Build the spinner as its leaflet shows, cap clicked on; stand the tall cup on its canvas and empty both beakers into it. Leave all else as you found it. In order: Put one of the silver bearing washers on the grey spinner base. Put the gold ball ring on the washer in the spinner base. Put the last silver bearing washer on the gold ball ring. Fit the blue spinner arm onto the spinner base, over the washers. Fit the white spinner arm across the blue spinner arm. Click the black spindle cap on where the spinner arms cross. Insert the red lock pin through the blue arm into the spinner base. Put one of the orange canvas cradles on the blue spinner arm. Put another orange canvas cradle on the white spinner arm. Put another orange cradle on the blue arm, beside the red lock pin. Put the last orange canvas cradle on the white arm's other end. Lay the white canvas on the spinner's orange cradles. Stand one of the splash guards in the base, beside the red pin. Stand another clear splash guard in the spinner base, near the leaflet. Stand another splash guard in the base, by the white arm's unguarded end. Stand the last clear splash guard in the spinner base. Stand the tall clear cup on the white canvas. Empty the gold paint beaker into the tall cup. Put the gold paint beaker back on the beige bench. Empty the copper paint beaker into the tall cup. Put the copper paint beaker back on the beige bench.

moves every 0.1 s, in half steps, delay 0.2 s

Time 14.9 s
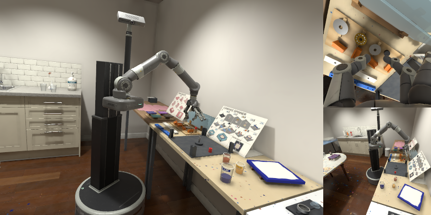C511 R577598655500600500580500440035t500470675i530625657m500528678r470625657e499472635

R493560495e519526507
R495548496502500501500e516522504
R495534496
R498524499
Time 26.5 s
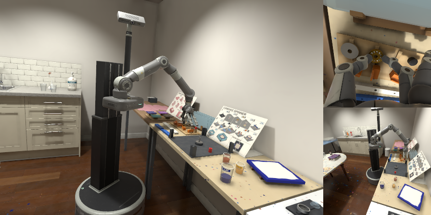C511 R570614671500600500554500416023t500475676i530625657m500522678r470625657e498481648

Rt500503499i500498501m500494498r500498501
Rt500506498i500494505m500490496r500494505
Rt500507498i500492506m500488496r500492506
Ri500492506r500492506
Ri500492506m500489496r500492506
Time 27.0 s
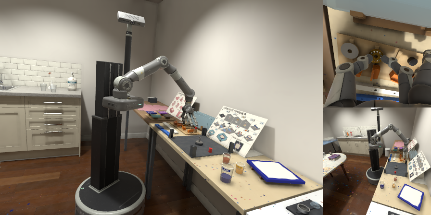C511 R570614671500600500554500416023t500475676i530620661m500521678r470620661e498481648

Ri500492505r500492505
Ri500492505r500492505
Ri500492505r500492505
R500492500i500492505r500492505
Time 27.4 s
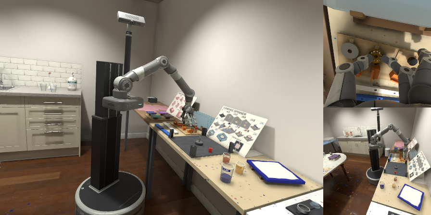C511 R570614671500600500554500416023t500475676i530610668m500521678r470610668e498481648

R500478500i500492505r500492505
R500454496i500492504r500492504
R499432491i500492504r500492504
R503432465
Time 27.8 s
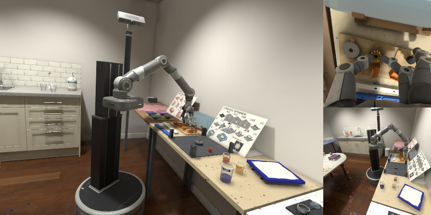C511 R570607671500600500554500416023t500475676i530599674m500521678r470599674e496478647

R509452424
R513474391
R513488380
R511496380
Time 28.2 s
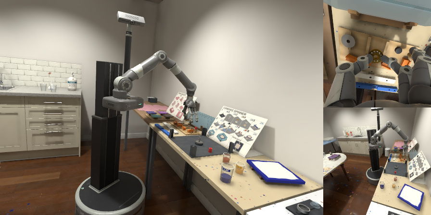C511 R572598656500600500554500416023t500475676i530595676m500521678r470595676e494470639

R513498380
R514498379497500501500
R511498380
R513498380
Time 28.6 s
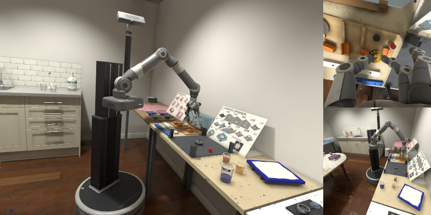C511 R575597630500600500555500416023t500475676i530595676m500521678r470595676e498467627

R513498380
R513498380
R513498380
R513498380
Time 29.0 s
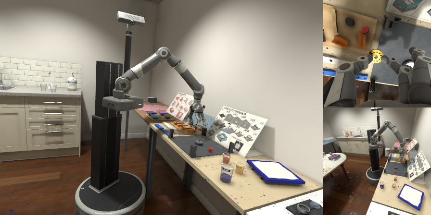C511 R578597603500600500555500416023t500475676i530595676m500521678r470595676e501467614

R511498380e517514447
R512498384e516516448
R513498393e514518448
R509504413e513518456
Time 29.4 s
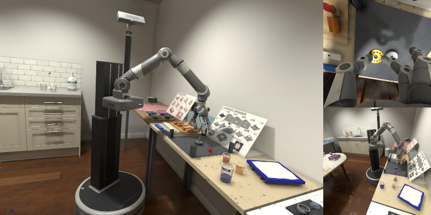C511 R581597577499600500555500416023t500475676i530595676m500521678r470595676e505470602

R504514446e511518472
R503514475e507512488
R501508492e503506497
Re500498500
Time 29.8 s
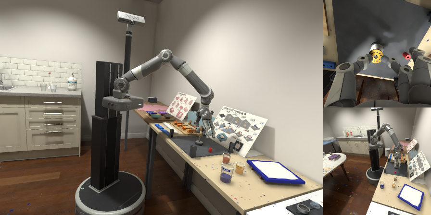C511 R583599564499600500555500416023t500475676i530595676m500521678r470595676e508474595

hold
hold
hold
R502506501
R502514501
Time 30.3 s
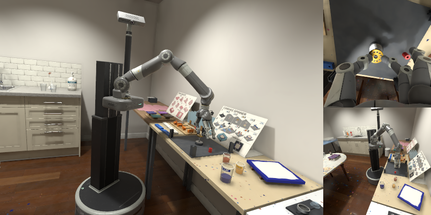C511 R583599564500600499555500416023t500475676i530595676m500521678r470595676e508474595

R502520501
R500522500
R498530499
R500538500
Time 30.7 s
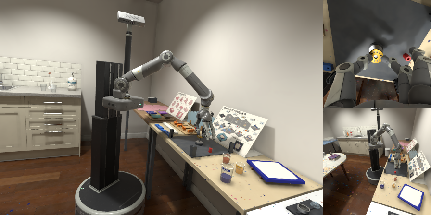C511 R583602564500600499554500416023t500475676i530595676m500521678r470595676e509476594

R500534500
R500524500
R500510500501500498500
hold
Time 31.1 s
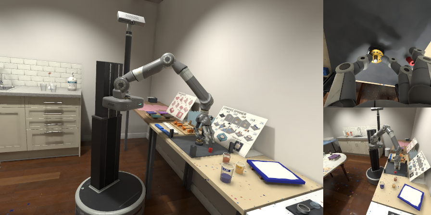C511 R583610564499600499555500416023t500475676i530595676m500521678r470595676e512480594

R498500499t500504498i500507496m500494498r500507496
Rt500499499i500519489m500501499r500517491
Rt500496500i500521488m500506501r500522487
Ri500517489m500507501r500520487
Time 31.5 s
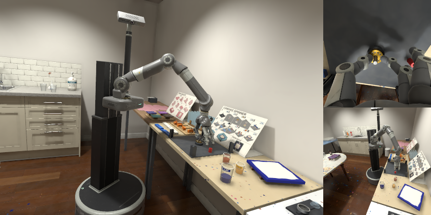C511 R583610564500600500555500416021t500476676i530602673m500520677r470602673e512480593

R500500500t500496501i500514489r500514489
Rm500502500r500508493
hold
Rt500499500r500505496
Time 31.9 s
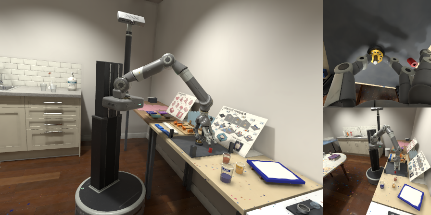C511 R583611564500600500554500416030t500473676i530621660m500526678r470622660e512480593

hold
Rr500504496
R500496500t500498500m500502500r500501499
R500472500
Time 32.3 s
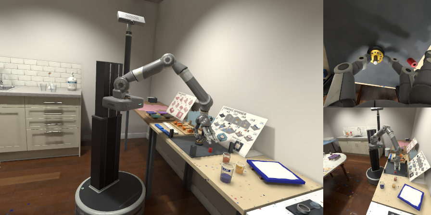C511 R583611564500600500555500416031t500472676i530624657m500526678r470625657e512480593

R498448506
R495436535500498500500
R490442567
R487466598499496502500
